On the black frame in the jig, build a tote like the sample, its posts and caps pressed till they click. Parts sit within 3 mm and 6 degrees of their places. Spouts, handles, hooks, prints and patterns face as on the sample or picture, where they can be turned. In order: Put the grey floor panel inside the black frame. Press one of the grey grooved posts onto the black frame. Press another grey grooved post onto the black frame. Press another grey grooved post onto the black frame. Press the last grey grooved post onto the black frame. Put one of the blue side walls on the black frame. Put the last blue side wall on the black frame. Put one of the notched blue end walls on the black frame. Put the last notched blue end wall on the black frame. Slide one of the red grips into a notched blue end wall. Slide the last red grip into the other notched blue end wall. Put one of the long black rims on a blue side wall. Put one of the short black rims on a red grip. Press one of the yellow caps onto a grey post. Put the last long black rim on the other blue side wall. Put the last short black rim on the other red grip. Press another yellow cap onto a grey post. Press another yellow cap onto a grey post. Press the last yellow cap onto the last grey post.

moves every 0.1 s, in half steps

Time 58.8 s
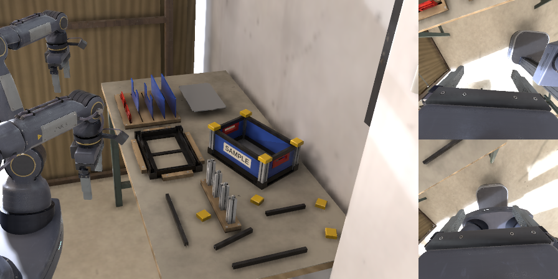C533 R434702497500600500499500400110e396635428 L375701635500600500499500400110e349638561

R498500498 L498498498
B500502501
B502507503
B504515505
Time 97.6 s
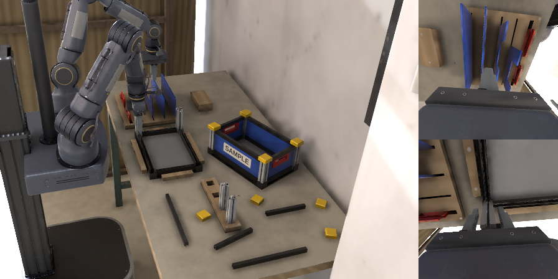C533 R436764673501600500532500405044e437647620 L445741736500600500406500466000e382639716

R500414498e484472446
R498412498
R502426492
R518442473
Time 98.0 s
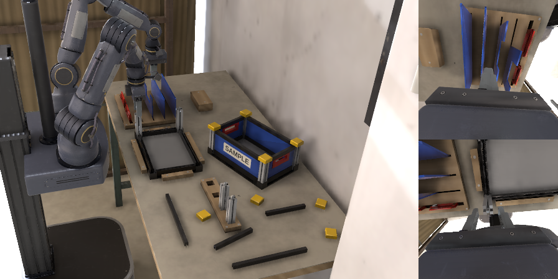C533 R436746672501600500532500405044e433641608 L445741736500600500406500466000e382639716

R536458450
R553472431
R561480420
R564486417
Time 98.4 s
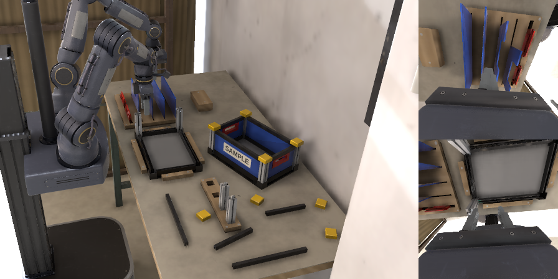C533 R445739661501600501532500405044e431638593 L445741736500600500406500466000e382639716

R562492416
R564494415
R566496415
R566498415
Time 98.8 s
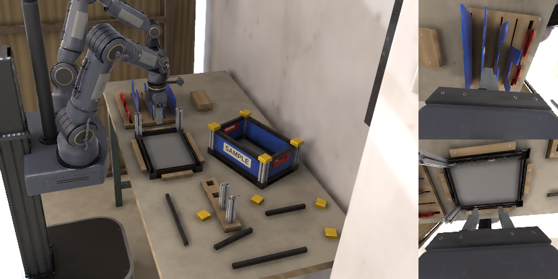C533 R460737643500600501532500405044e428638581 L445741736500600500406500466000e382639716

R564498417
R564498417498498500500
R566498415
R564500417500500500500
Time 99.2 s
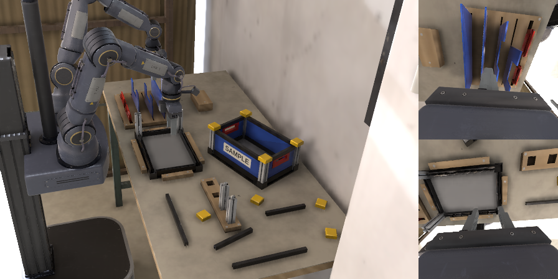C533 R476737622500600500533500406044e428639575 L445741736500600500406500466000e382639716

R564502417
R565502417
R566502415
R564502417
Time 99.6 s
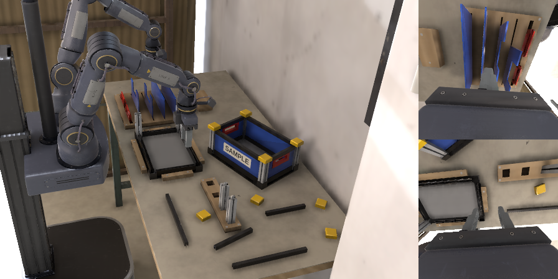C533 R489738606500600501533500406044e430640572 L445741736500600500406500466000e382639716

R564504415
R564504417
R563506419
R565506417
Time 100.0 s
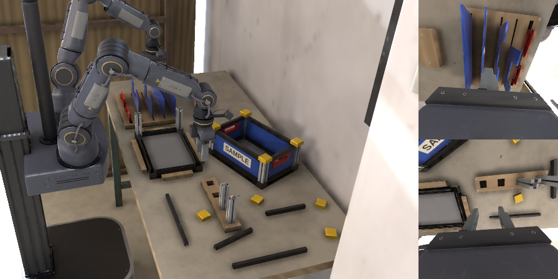C533 R505739585500600500533500406044e437645569 L445740736500600500406500466000e382639716

R564508417
R561512420
R558516424
R547524438
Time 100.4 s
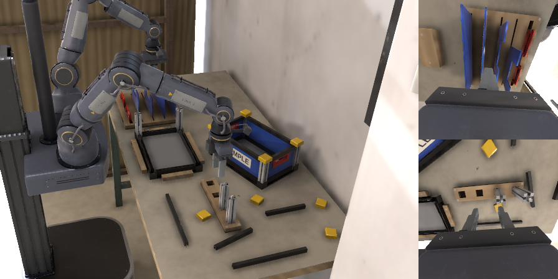C533 R520742567500600500533500406044e447653566 L445740736500600500406500466000e382639716

R530532461
R514552480
R503572495
R498582502
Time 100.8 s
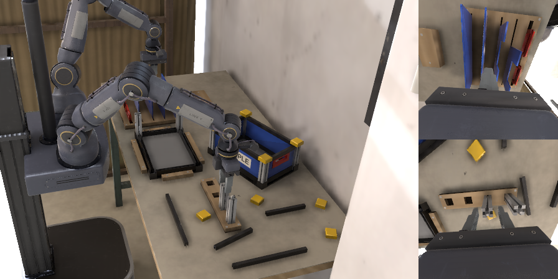C533 R524754562500600500533500406044e454660565 L445740736500600500406500466000e382639716

R498578500
R498560500e520528492
R498534502
R496516501
